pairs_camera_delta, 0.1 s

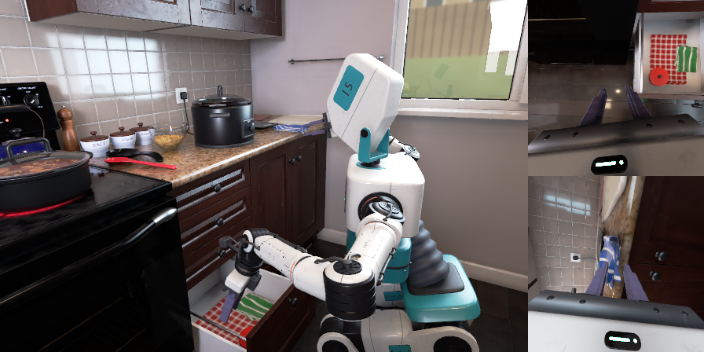R 222 -242 1734, -81 11 58, 25 96 16, 36. L -98 381 934, -31 85 43, 40 -29 87, 45. Base. Camera 1226, -3 -95 -31

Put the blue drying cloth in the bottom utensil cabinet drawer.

R: position x=-4 y=-1 z=+3 rotation rx=+0.0 ry=+0.1 rz=+0.0 | base forward=+0 left=+0 turn_left=+0.0
